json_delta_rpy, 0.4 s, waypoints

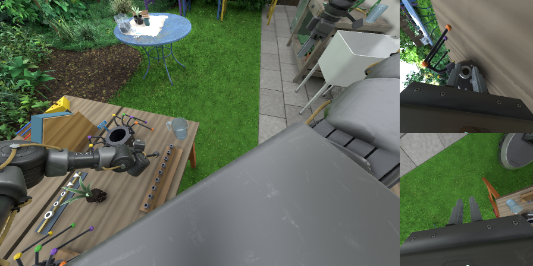R 395 -706 425, 12 7 -99, -54 84 0, 16. L 579 83 65, 84 -3 -54, -41 61 -67, 27. Base. Camera 110 -38 717, 46 -27 -84, -51 -86 0

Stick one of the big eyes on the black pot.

{"right": {"position": {"x": -0.7, "y": 1.5, "z": 1.3}}, "left": {"position": {"x": 13.2, "y": 2.1, "z": -7.2}, "rotation": {"roll": 0.4, "pitch": -0.3, "yaw": 0.3}, "grip": 0.17}, "base": {"forward": 0.3, "left": 0.0, "turn_left": 0.0}}
